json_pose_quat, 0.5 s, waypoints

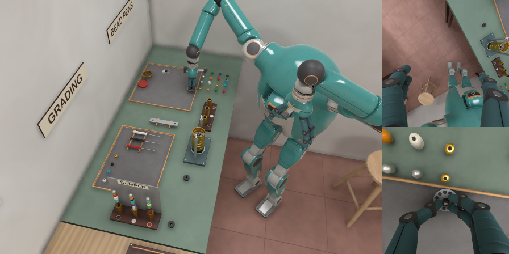R 221 -505 23, 0 -1 -100, 66 75 -1, 10, tips 0 -14 146, 12 13 146, -12 12 146. L 431 218 444, 0 0 -100, 0 -100 0, 126, tips 0 75 145, 12 -74 147, -12 -74 147. Base. Camera 1127 515 1222, -44 -49 -75, -76 65 2
{"right": {"position": [0.221, -0.505, 0.023], "rotation": [0.001, 0.351, 0.936, -0.005], "gripper": 0.010, "thumb": [0.000, -0.014, 0.146], "index": [0.012, 0.013, 0.146], "middle": [-0.012, 0.012, 0.146]}, "left": {"position": [0.431, 0.218, 0.444], "rotation": [0.002, 1.000, 0.000, -0.001], "gripper": 0.126, "thumb": [0.000, 0.075, 0.145], "index": [0.012, -0.074, 0.147], "middle": [-0.012, -0.074, 0.147]}, "base": [0.000, 0.000, 0.000]}

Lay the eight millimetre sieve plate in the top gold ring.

{"right": {"position": [0.221, -0.504, 0.021], "rotation": [0.001, 0.347, 0.938, -0.003], "gripper": 0.000, "thumb": [0.000, -0.007, 0.142], "index": [0.012, 0.008, 0.144], "middle": [-0.012, 0.008, 0.144]}, "left": {"rotation": [0.000, 1.000, 0.000, 0.000]}}
